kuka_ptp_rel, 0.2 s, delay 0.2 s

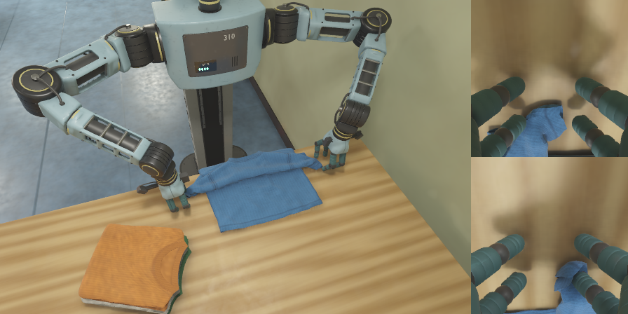R joints 101 58 -122 115 -91 62 55, 416 -215 824, 0 10 -99, -100 0 0, 39, tips 19 -28 131, 19 28 131, -19 28 131, -19 -29 131. L joints 100 72 -120 113 -90 66 39, 416 301 824, 0 -11 -99, 100 0 0, 40, tips 19 28 131, 19 -28 131, -19 -29 131, -19 28 131. Torso joints 659. Base. Camera 839 -173 1567, -57 19 -80, 30 95 1

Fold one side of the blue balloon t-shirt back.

R: PTP_REL {A1 1.79, A2 1.43, A3 1.15, A4 0.64, A5 1.70, A6 2.45, A7 -1.09}
R: GRIP(39.6)
L: PTP_REL {A1 1.39, A2 1.11, A3 1.22, A4 0.13, A5 1.22, A6 2.45, A7 -1.07}
